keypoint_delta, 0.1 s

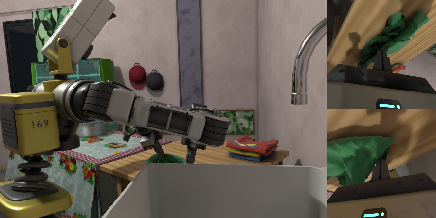R 82 341 977, -22 97 -11, 42 -1 -91, 2. L -25 304 1037, 38 84 39, 14 -47 87, 2. Base. Camera 400, -1 12 99, 100 5 0

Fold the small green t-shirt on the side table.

R493480504511502491512502502 L491481513503503493502499501 B500500500
